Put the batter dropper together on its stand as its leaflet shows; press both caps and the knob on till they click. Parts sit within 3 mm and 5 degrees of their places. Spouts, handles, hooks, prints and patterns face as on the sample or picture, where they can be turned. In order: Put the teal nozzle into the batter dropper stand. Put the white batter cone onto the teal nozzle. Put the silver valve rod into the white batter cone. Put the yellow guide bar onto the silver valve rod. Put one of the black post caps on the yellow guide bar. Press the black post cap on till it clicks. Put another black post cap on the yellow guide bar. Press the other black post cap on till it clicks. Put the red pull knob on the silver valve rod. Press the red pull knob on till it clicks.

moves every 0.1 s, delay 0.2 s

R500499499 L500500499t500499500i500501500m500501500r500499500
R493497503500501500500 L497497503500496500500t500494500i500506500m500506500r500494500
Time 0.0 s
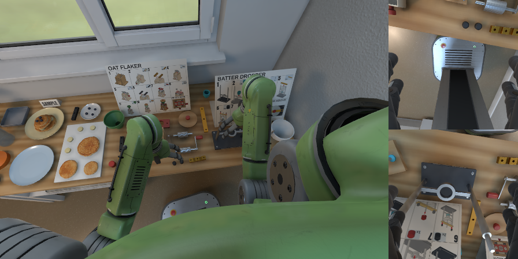C563 R549657333500600500404500472126t518426647i518574647m482574647r482426647e545621261 L469657299500600500596500528126t518574647i518426647m482426647r482574647e449614228 E484563

R483493508500502500500 L492491510500489500500t500488500i500512500m500512500r500488500
R471487516500503500500 L486486517499480499500t500489500i500511500m500511500r500489500
R462483523500504500500 L482482524498474499500t500491500i500511500m500511500r500489500
R459481530500505500500 L479479528498470499500t500494500i500511500m500511500r500489500
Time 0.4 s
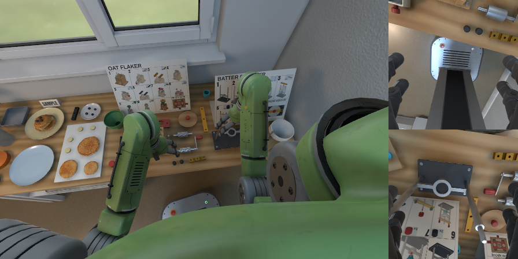C563 R544655336500600500403500474126t518426647i518574647m482574647r482426647e545620263 L467655303500600500592500539113t518565647i518435647m482435647r482565647e450613230 E484563

R462481534501506500500 L478478528499469499500t500495500i500511500m500511500r500489500
R467480538501505501500 L478478527499470499500t500495500i500511500m500511500r500489500
R471480541501505501500 L479478527499470499500t500493500i500511500m500511500r500489500
R473481542501505501500 L479478527500469499500t500492500i500511500m500511500r500489500
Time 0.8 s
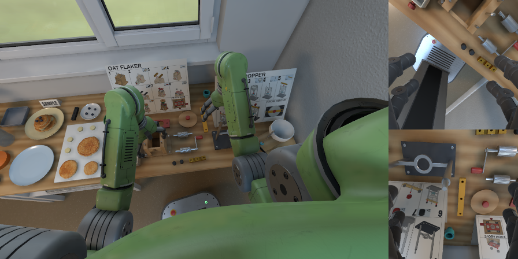C563 R527647349501600500402501481126t518426647i518574647m482574647r482426647e542613277 L458646314503600497566500576091t518556647i518449647m482449647r482551647e451609241 E484563

R475482542501504501500 L479479527500469498500t500492500i500511500m500511500r500488500
R479485535501503501500 L479480527500470498500t500491500i500505500m500505500r500495500
R485488525 L479479527500470499500t500491500i500505500m500505500r500495500
R492493513 L479477525501470499500t500492500i500504500m500504500r500497500
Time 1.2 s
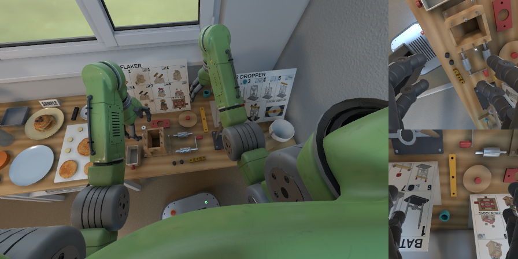C563 R514639369500600499401500488126t518426647i518574647m482574647r482426647e534604300 L447636328508600498518500598066t518545647i518462647m482462647r482537647e449600257 E484563

Re499479500 L480476524501470498500t500498499i500506499m500506499r500494499
Re501480495 L480477524501470498500t500488498i500520496m500520496r500480496
R501499498 L479477525501469499500t500496500i500500499m500500499r500499500
Re501479496 L479478526501469499500t500491499i500507499m500507499r500493499
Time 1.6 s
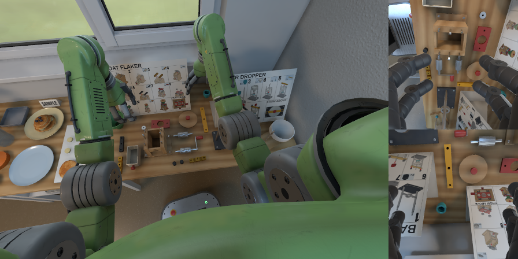C563 R512637373500600500401500489126t518426647i518574647m482574647r482426647e533603303 L440627338510599502478501598054t518538646i518468646m482468646r482532646e446594265 E484563

L479478527502469499500t500502501i500491502m500491502r500509502
Re501479496 L479478527502470499500r500507501
L479478526502470499500i500493501m500493501e489485523
L481479524502471499500e490483520
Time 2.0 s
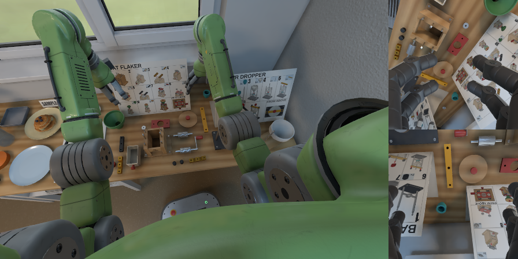C563 R512638373500600500401500489126t518426647i518574647m482574647r482426647e533603303 L430618351510599507436501577044t518531646i518471646m482471646r482529646e441588276 E484563

L482480522503473499500e491485519
L482480523502480500500
L481479525502490501500
L483481523
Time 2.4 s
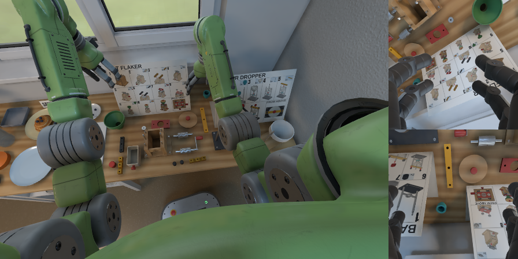C563 R512638373500600500401500489126t518426647i518574647m482574647r482426647e533604303 L421610362507599513410501545051t518533647i518466647m482466647r482534647e436582285 E484563

L487486517501500500500
L492491509
hold
hold
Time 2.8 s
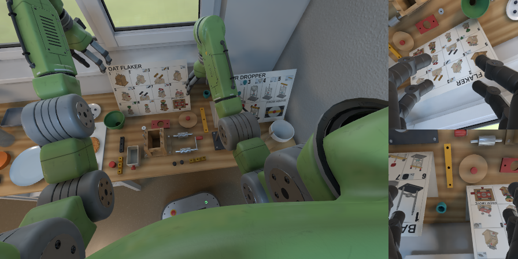C563 R512638373500600500401500489126t518426647i518574647m482574647r482426647e533604303 L415603371507599514408501540051t518533647i518466647m482466647r482534647e432574294 E484563

hold
hold
hold
hold
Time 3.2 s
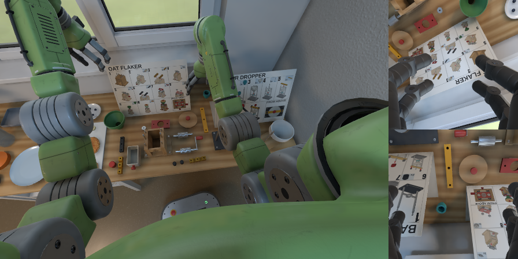C563 R512638373500600500401500489126t518426647i518574647m482574647r482426647e533604303 L414603372507599515408500540051t518533647i518466647m482466647r482534647e431573295 E484563

hold
L501499498
hold
hold
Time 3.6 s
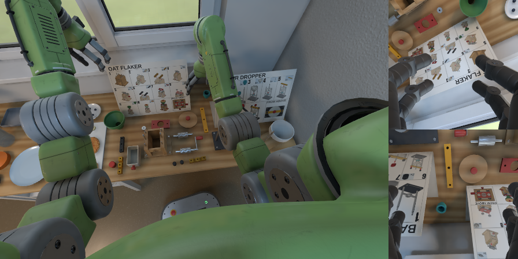C563 R512638373500600500401500489126t518426647i518574647m482574647r482426647e533604303 L414603372507599515408500540051t518533647i518466647m482466647r482534647e431573295 E484563

hold
B500500499
B503497491
B508491477
B512485463
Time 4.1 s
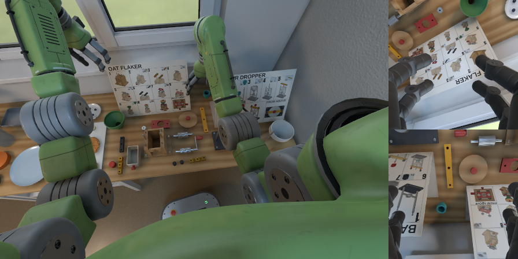C563 R512638373500600500401500489126t518426647i518574647m482574647r482426647e534604303 L414603372507599515408500540051t518533647i518466647m482466647r482534647e432573296 E484563

B516480450
B519476440
L505499501 B522473433
B522471429
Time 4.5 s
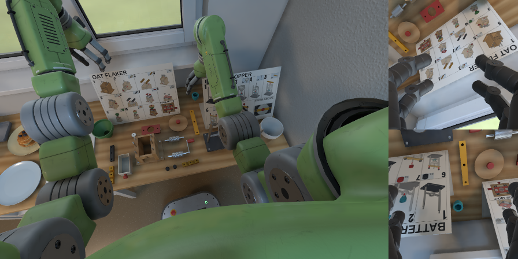C563 R513638374500600501401500489126t518426647i518574647m482574647r482426647e535604305 L415603373507599515408501540051t518533647i518466647m482466647r482534647e433573297 E484563

B522471428
B521473432
B519476437
B516479447
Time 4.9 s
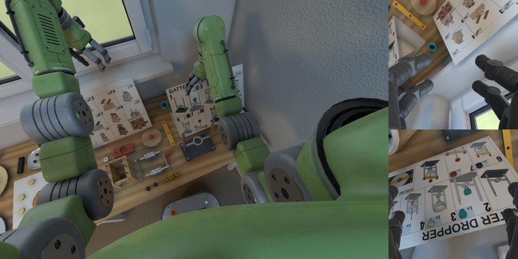C563 R512639372500600500401500489126t518426647i518574647m482574647r482426647e533604302 L414603371507599514408500540051t518533647i518466647m482466647r482534647e431573294 E484563

B513484459
B509490472
B504496487
hold
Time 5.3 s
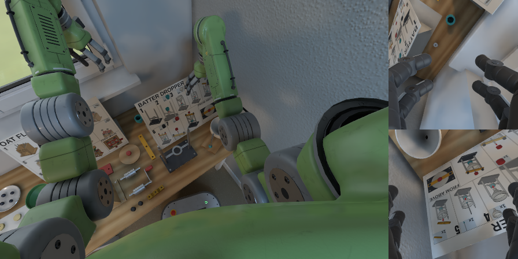C563 R512639372499600500401499489126t518426647i518574647m482574647r482426647e532604302 L414603371506599514408500540051t518533647i518466647m482466647r482534647e430573294 E484563

hold
hold
hold
hold
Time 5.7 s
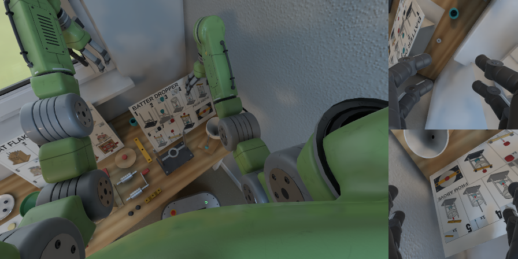C563 R512638372500600500401500489126t518426647i518574647m482574647r482426647e533604303 L414603371507599515408500540051t518533647i518466647m482466647r482534647e432573295 E484563

hold
hold
hold
hold
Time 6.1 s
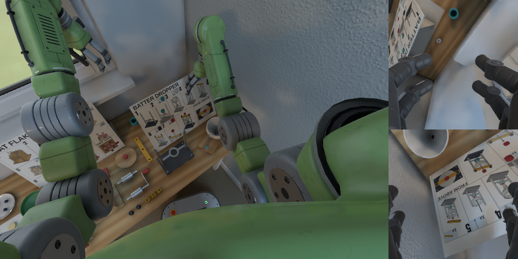C563 R512638373500600500401500489126t518426647i518574647m482574647r482426647e533604303 L414603372506599514408500540051t518533647i518466647m482466647r482534647e431573295 E484563

hold
R500503499e499504503 L500503498e499503502
R501510500e499511503 L501510499e499510502
R501518499e499518502 L501518500e499518502
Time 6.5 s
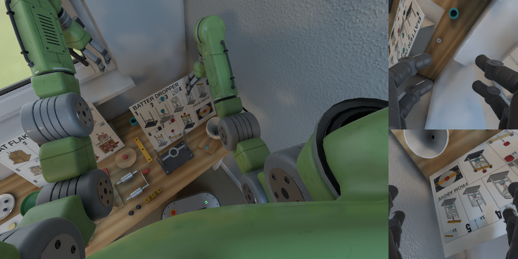C563 R512638373500600500401500489126t518426647i518574647m482574647r482426647e533604303 L414603372507599515408500540051t518533647i518466647m482466647r482534647e431574295 E484563

R501524499e500523501 L501523500e500524502
R500527499e500526502 L501526499e500527501
R500524498e499525502 L500525498e500525501
R500521498e499523502 L500521498e499522501
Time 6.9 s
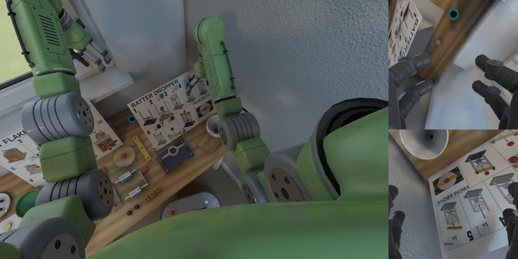C563 R512640373500600500401500489126t518426647i518574647m482574647r482426647e533606303 L414604372506599514408500540051t518533647i518466647m482466647r482534647e431576295 E484563

R500519498e499521502 L500518498e499521502
R500515499e499517503 L501514498e499517502
R500507499e499509503 L501507498e499509502
hold
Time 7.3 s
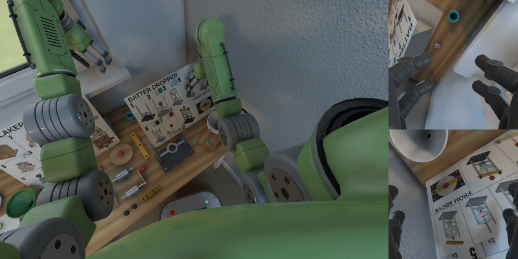C563 R512640373500600500401500489126t518426647i518574647m482574647r482426647e533605303 L414604372507599515408500540051t518533647i518466647m482466647r482534647e431574295 E484563

hold
hold
hold
hold
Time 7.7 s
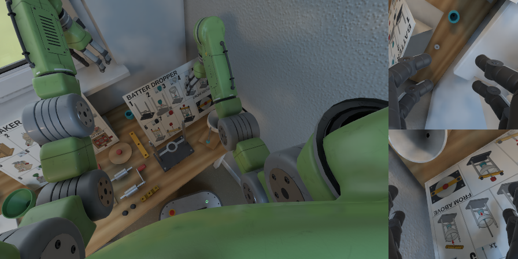C563 R512639373500600500401500489126t518426647i518574647m482574647r482426647e533605303 L414603372507599515408500540051t518533647i518466647m482466647r482534647e431574295 E484563

E514500
E541499
E574498
E603497
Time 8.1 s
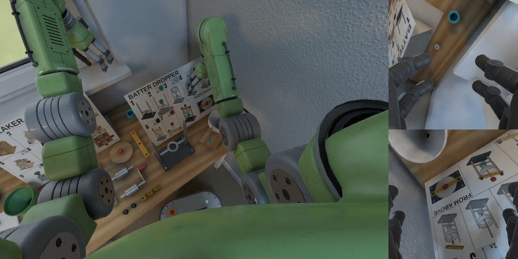C563 R520639372500600500400500494126t518426647i518574647m482574647r482426647e537605301 L422604376507599514411500545051t518533647i518466647m482466647r482534647e435574299 E487563

E619496
E618496
E600497
E567498
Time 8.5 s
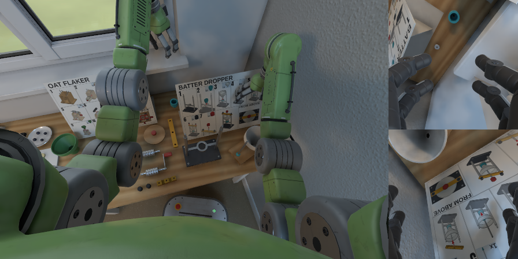C562 R580639348500600500408500540126t518426647i518574647m482574647r482426647e563605278 L495604397513599509441500581051t518533647i518466647m482466647r482534647e471574322 E514562

hold
hold
hold
hold
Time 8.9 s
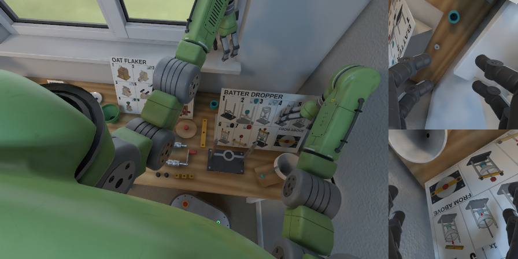C562 R603640328500600500420500560126t518426647i518574647m482574647r482426647e571605263 L531604394515599506460500592051t518533647i518466647m482466647r482534647e491575327 E527562

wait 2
R500491499 L493508495
R501483500 L486518490
R500481500500501500500 L479529486
R499484500 L474536483
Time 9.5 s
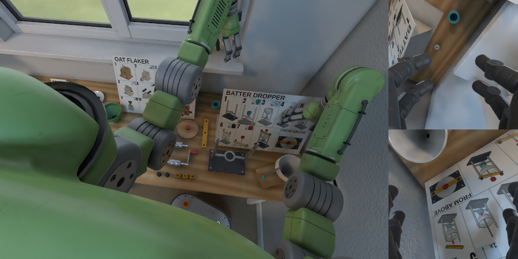C562 R604638327500600500420500560126t518426647i518574647m482574647r482426647e571604262 L531605393515599506461500592051t518533647i518466647m482466647r482534647e491576326 E527562

R499491499 L473541482
L475542483
L480544486
L485546489
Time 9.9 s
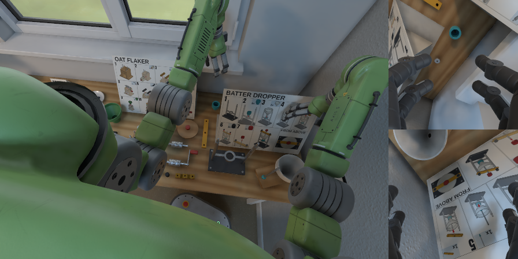C562 R604632327500600500421500561126t518426647i518574647m482574647r482426647e572598263 L520623386515599506461500592051t518533647i518466647m482466647r482534647e482595315 E527562

L492549493
L498550497
R500499499 L506546502
L512541506
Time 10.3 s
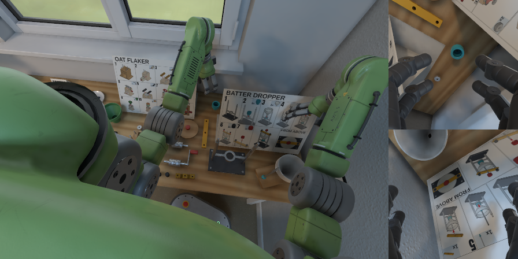C562 R604632327500600500421500561126t518426647i518574647m482574647r482426647e572598263 L515644382515599506461500592051t518533647i518466647m482466647r482534647e479609310 E527562

L514535507
L515528507501501500500
L517525509
L519525510
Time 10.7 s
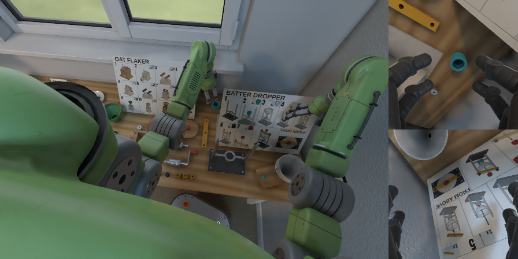C562 R605632327500600500421500561126t518426647i518574647m482574647r482426647e572598263 L519660384514599505461501592051t518533647i518466647m482466647r482534647e481613311 E527562

L521526512
L523526514
L520520512
L514513508
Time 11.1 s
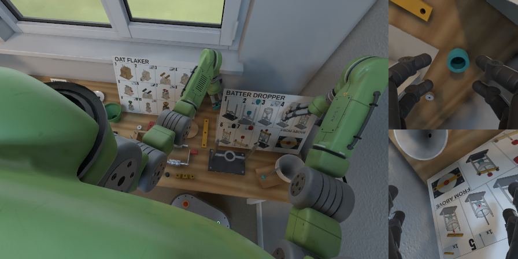C562 R605632327500600500421500561126t518426647i518574647m482574647r482426647e571598263 L528674390514599505462501593051t518533647i518466647m482466647r482534647e487613318 E527562

L507505503
hold
hold
hold
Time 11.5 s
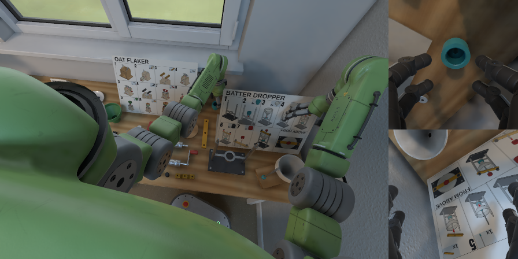C562 R604632327500600500421500561126t518426647i518574647m482574647r482426647e571598263 L533679393514599506462500592051t518533647i518466647m482466647r482534647e489611320 E527562

hold
hold
L500498500
hold
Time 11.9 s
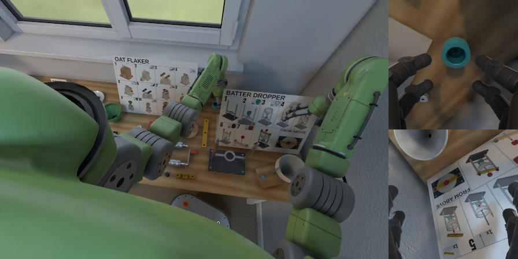C562 R605632327500600500421500561126t518426647i518574647m482574647r482426647e571598263 L533679393515599506462500592051t518533647i518466647m482466647r482534647e489611320 E527562

hold
hold
L497507499
L495516499
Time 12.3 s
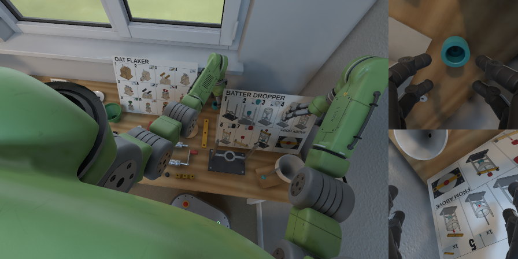C562 R604632327500600500421500561126t518426647i518574647m482574647r482426647e571598263 L533679393515599506462500592051t518533647i518466647m482466647r482534647e489611320 E527562

L495521499500499500500
L496521499
L498516499
L499511499
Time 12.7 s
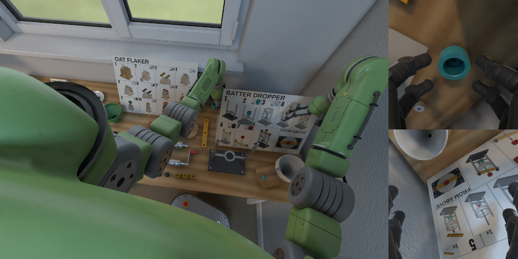C562 R605632327500600500421500561126t518426647i518574647m482574647r482426647e571598263 L532686393514599506461500592051t518533647i518466647m482466647r482534647e489612321 E527562

hold
L499500499
hold
hold
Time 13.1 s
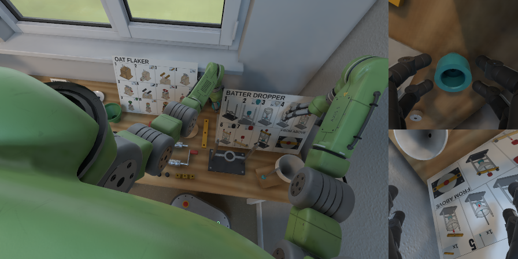C562 R604632327500600500421500561126t518426647i518574647m482574647r482426647e571598263 L532690393515599506461500592051t518533647i518466647m482466647r482534647e489612321 E527562

Lt500497500i500503500m500503500r500497500
Lt500495500i500505500m500505500r500495500
Lt500495500i500505500m500505500r500495500
Lt500494500i500505500m500505500r500495500
Lt500494500i500505500m500505500r500495500
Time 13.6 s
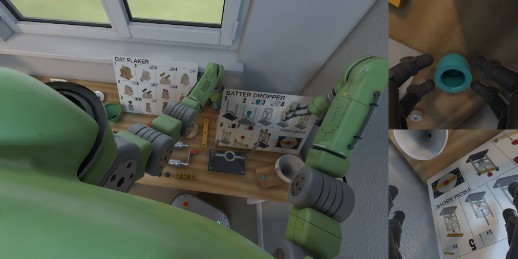C562 R604632327500600500421500561126t518426647i518574647m482574647r482426647e571598263 L532690393515599506461500592045t518530647i518469647m482469647r482531647e489613321 E527562

Lt500494500i500505500m500505500r500495500
Lt500494500i500505500m500505500r500495500
Lt500494500i500505500m500505500r500495500
Lt500494500i500505500m500505500r500495500
